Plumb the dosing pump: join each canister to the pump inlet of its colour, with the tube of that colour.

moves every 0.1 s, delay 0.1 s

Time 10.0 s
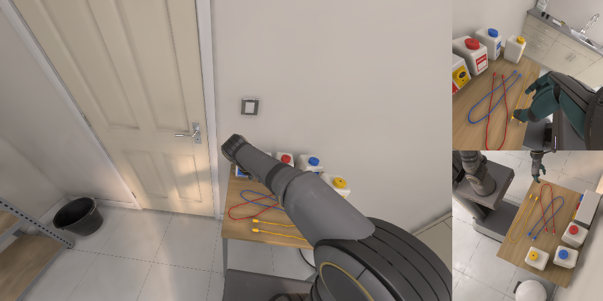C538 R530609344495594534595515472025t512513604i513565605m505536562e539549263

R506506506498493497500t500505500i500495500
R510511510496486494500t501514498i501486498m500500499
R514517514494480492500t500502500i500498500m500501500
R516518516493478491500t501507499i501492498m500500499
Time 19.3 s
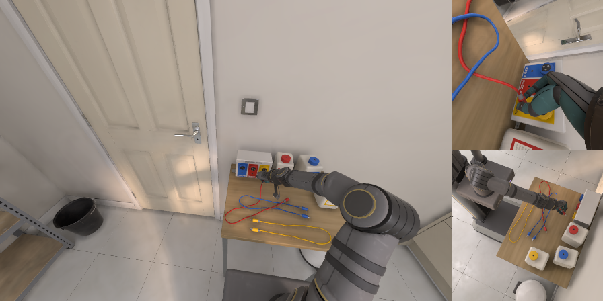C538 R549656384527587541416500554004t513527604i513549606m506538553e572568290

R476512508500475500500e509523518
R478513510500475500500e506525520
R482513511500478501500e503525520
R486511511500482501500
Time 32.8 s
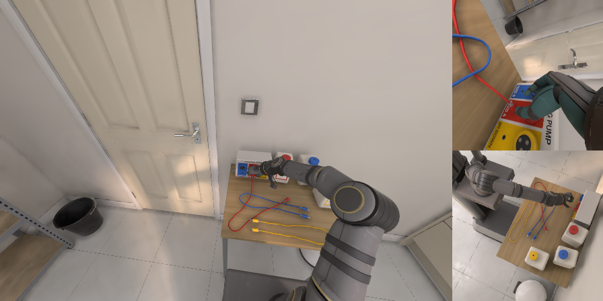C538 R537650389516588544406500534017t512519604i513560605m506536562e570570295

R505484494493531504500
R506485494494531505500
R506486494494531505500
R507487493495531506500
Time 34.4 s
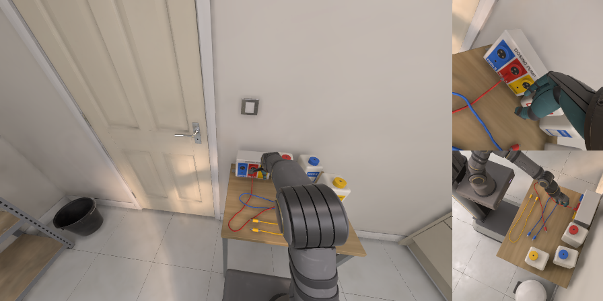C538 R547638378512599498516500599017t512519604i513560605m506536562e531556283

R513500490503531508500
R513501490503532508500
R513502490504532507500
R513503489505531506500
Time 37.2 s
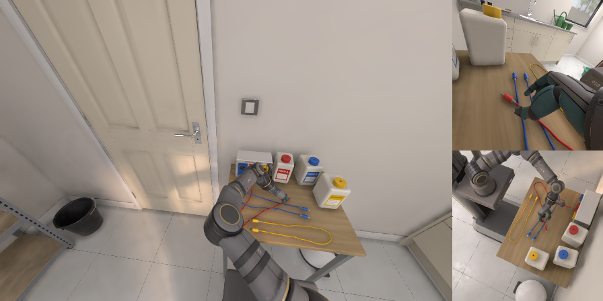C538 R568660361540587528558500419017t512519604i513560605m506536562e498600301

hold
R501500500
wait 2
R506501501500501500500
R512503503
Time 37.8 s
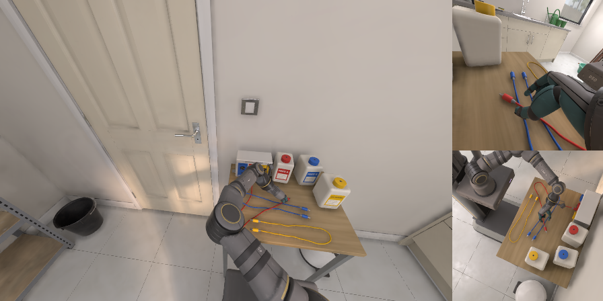C538 R569661361542587527555500416017t512519604i513560605m506536562e499601302

R518507504500502500500
R520511504500502500500
R518515504500502501500
R516516503500502501500
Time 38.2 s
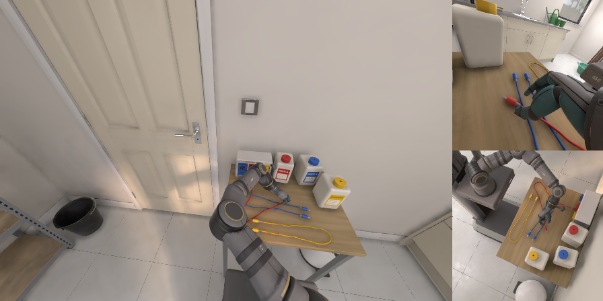C538 R573662362543586526553500415017t512519604i513560605m506536562e501603304

R512516503
R508515502500501500500
R505513501
R503510501
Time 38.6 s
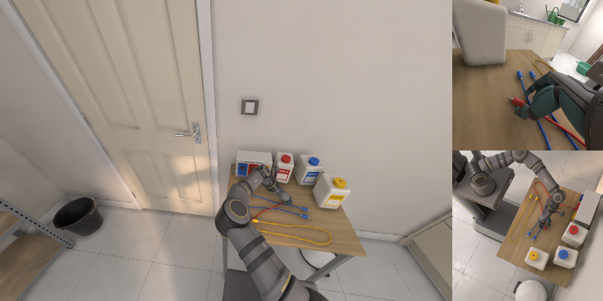C538 R577668363543587526551500414017t512519604i513560605m506536562e505605307

hold
hold
hold
Rt500505500i500495500
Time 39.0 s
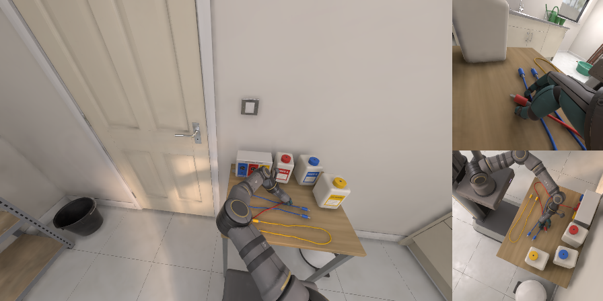C538 R578670364543587526551500414017t512519604i513560605m506536562e505607308

hold
Ri500495500
Rt500504500i500495500
Rt500504500i501495500
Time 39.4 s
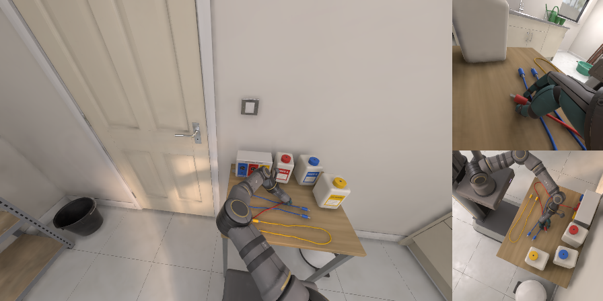C538 R578670364543587526551500414011t513523604i513556605m506536562e505607308

Ri501495500
Rt500504500i501494500
Rt499504500i500495500
Rt500501500i500499500
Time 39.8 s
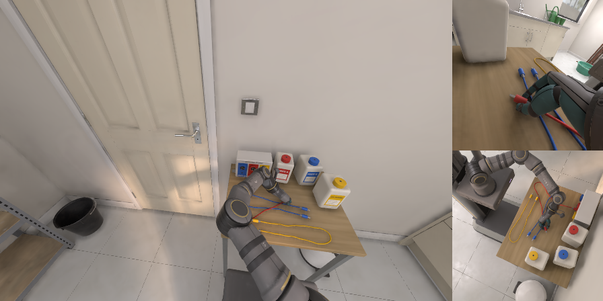C538 R578670364543587526551500414006t513525605i513551606m506536562e505607308

Rt500510497i501491496m500500499
Rt501518493i503482492m500500497
Rt502524490i504477489
R501501500t501517494i503484494m500500497
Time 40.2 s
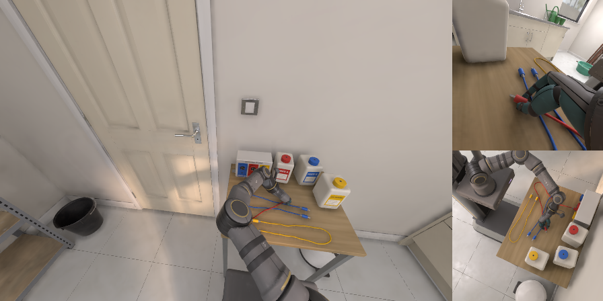C538 R578670364543587526551500414003t513527604i513549605m506536561e505607308

R501502500t500509497i501490497m500500497
Ri501490496
R501501500t500510497i501488496m500500497
Rt501513496i503486495
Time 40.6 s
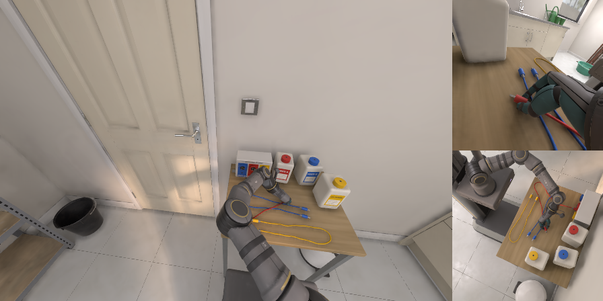C538 R578670364543587526551500414004t513527604i513549605m506536557e505607308

Rt501516494i503484493m500500497
Rt501518493i503482492
Rt502520492i503480490m500500498
Rt502522491i503478489m500501498
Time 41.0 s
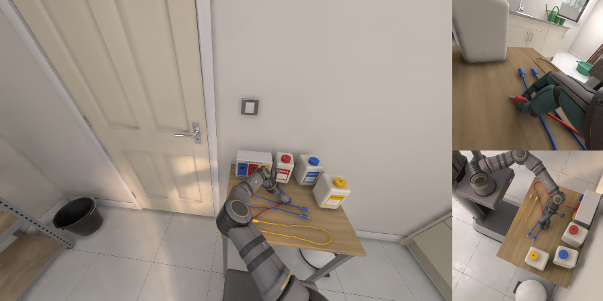C538 R578670364543587526551500414003t513527604i517549605m506536554e505607308

Ri500478489
hold
Ri504479490
hold
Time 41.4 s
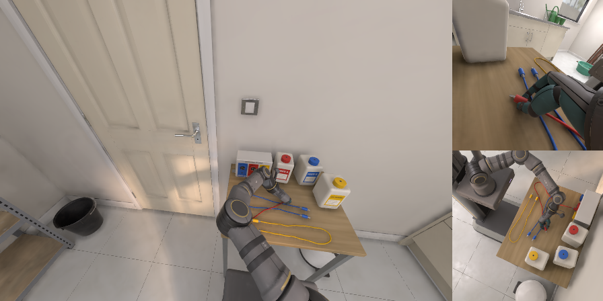C538 R578670364543587526551500414003t513527604i513548605m506537553e505607308

hold
R501497500
R501493500
R500488499t502519493i503481492
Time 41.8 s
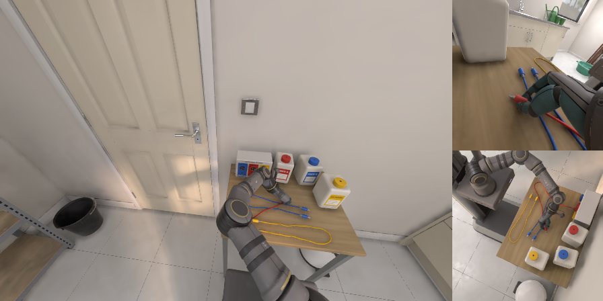C538 R578670364543587526551500414003t513527604i514548605m506537553e505607308

R499483499t501512496i502488495
R497481498t501509497i501491496
R496479498499499500500i501490496
R497475501495495499500
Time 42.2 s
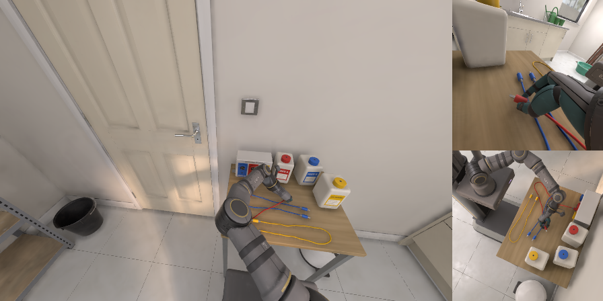C538 R577665363543587526551500414004t513527604i514549605m506537553e505604307

R499469505490490497500
R501465510485486496500
R502464512483483496500e502496501
R502464514482482496500
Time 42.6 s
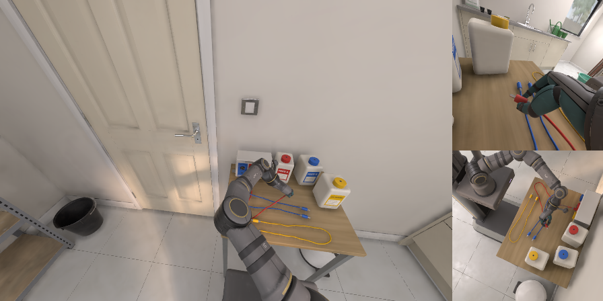C538 R576655365543588521560489421004t513527604i513549605m506537553e504601306

R502465514482482496500
R501466514481482496500
R502467514482482496500
R502469515482482496500
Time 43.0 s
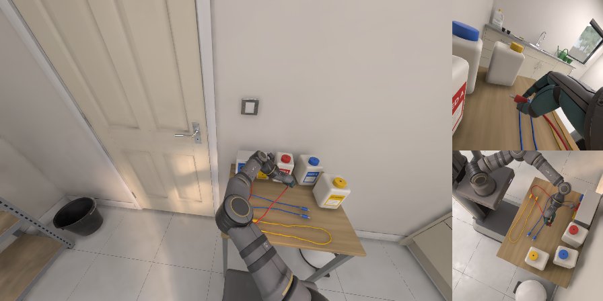C538 R577644369543590511574472438004t513527604i513549605m506537553e505600306

R501471515482482495500
R501472515482482495500
R501474515482482495500
R502475516482482496500
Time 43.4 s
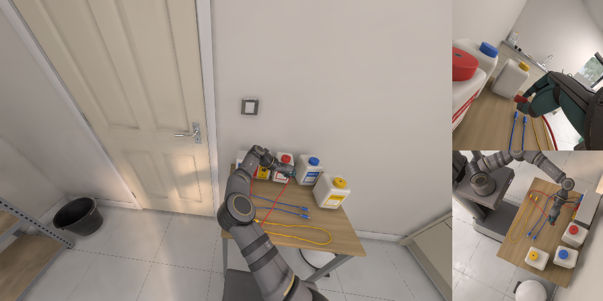C538 R577635373546589501582458461004t513527604i513549605m506537553e506598307

R502477516482482496500
R501478516482482496500
R501479516482482496500
R501481516482482496500
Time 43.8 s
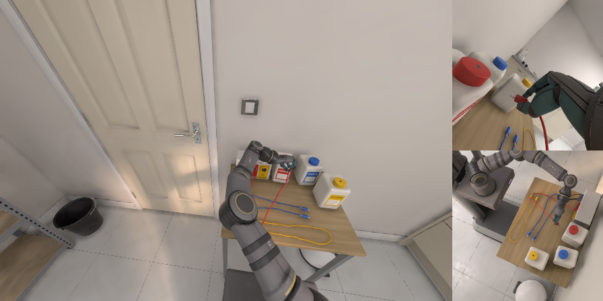C538 R577627378551586493585449488004t513527604i513549605m506537553e508596307

R501482516482482496500
R501484516482482495500
R501484516482482495500
R501486516482482495500
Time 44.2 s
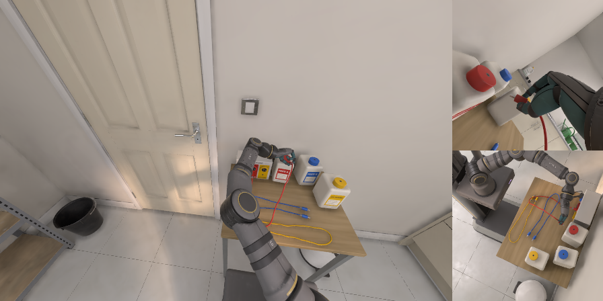C538 R578621383557581487582445516004t513527604i513549605m506537553e509594307

R501488516482482496500
R501490516482482496500
R501490516482482496500
R501492516482482496500
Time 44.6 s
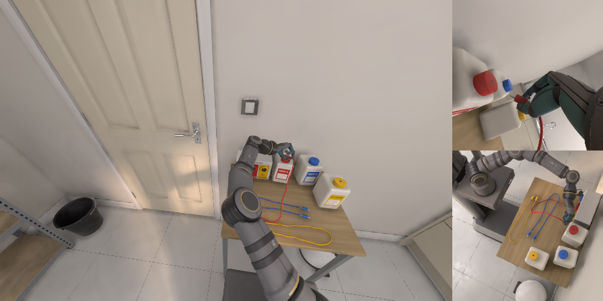C538 R578617388563575482574448543004t513527604i513549605m506537553e510592307

R501493515482482496500
R501495515482482496500
R501495514482482496500
R501497514482482496500
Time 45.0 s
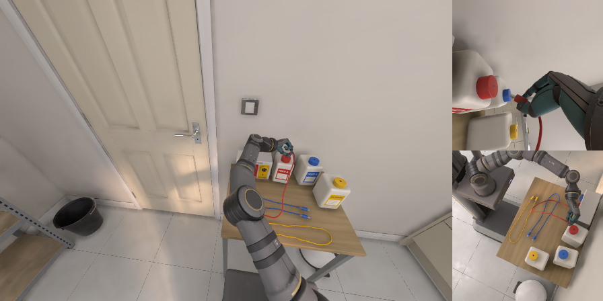C538 R578615393570568481561456566004t514527604i513549605m506537553e511589307

R501498514482482496500
R501500513482482496500
R501501513482482496500
R501503512482482496500
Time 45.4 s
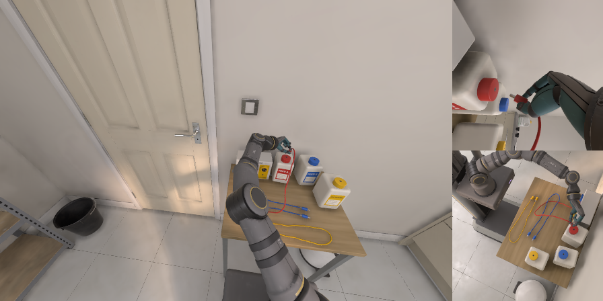C538 R578614398577561482544469584004t514527604i513549605m506537553e513587306

R502503512482482496500
R501505511483482496500
R501505510484483496500
R501506508486486497500
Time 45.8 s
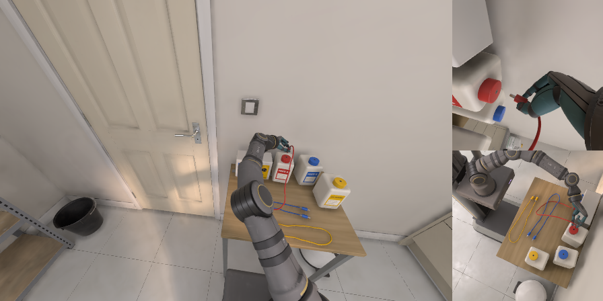C538 R579615402583554487525486596004t514527604i513549605m506537553e516584306

R501504506489489498500
R501503504493493499500
hold
Rt500509498
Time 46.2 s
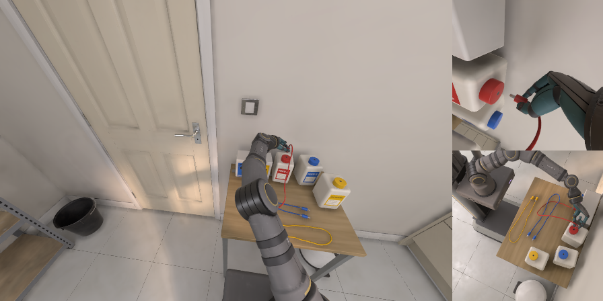C538 R579617404586551490513497599004t514527604i513549605m506537553e519582306

hold
hold
hold
hold
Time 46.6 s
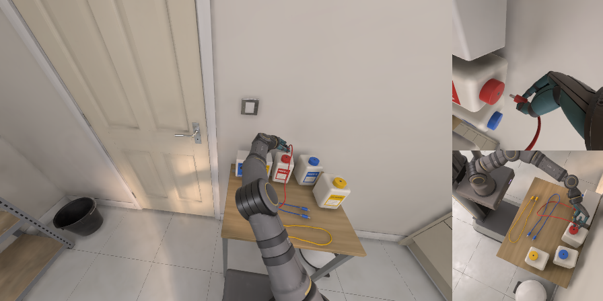C538 R579617404586551491512497599004t513526604i513549605m506537553e519582306

R501499499
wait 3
R501500500
hold
hold
R501504498499500499500
R501507497499500498500
R501510496499500497500
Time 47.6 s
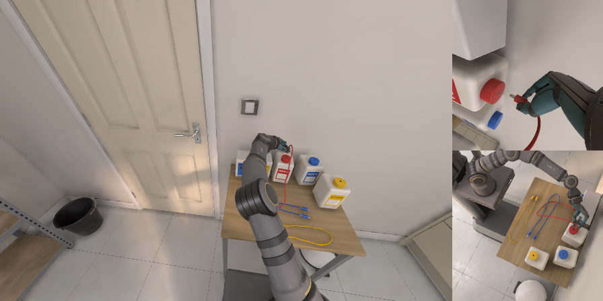C538 R579618404586550490512498599004t513526604i513549605m506537553e519582306

R501510496t499510497
R502509497
R501508498
R501507499499500500500
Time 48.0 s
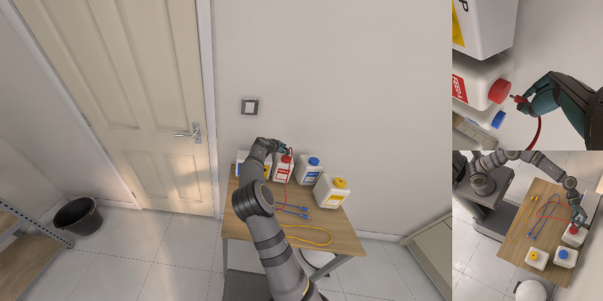C538 R579621402587548490512498599004t512527604i513549605m506537553e517583306

R501507500
R501506500
R501505500500500500500
R501505500
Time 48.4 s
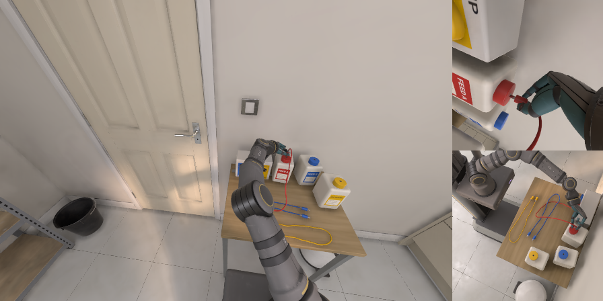C538 R579623402587548490512499599004t512527604i513549605m506537553e516584306

R501505500t502511496i502489496
R501505500t503514496i502487495
Rt504516495i503484494
Rt505518494i503482493
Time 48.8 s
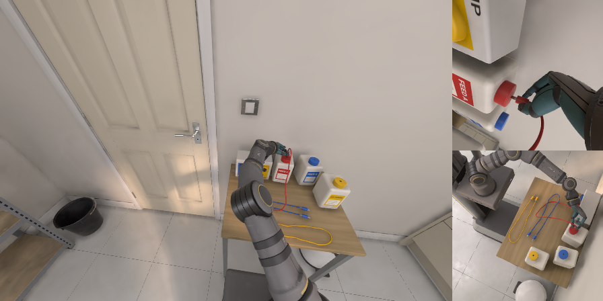C538 R579623403587548490512498599003t510528604i513549605m506537553e516585307

Rt506520493i504480491
Rt506521491i504477489
hold
hold
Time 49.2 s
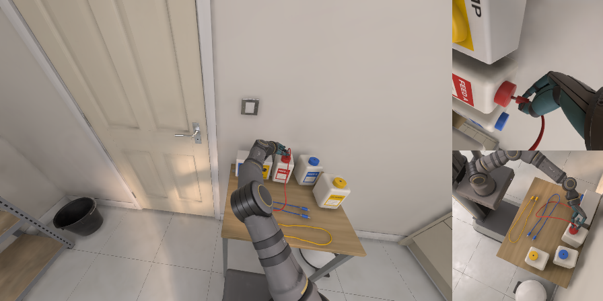C538 R579623403587548490512498599003t510529604i513549605m506537553e516585307

R502500499i504477489
R502497499
R502494499
R502491500
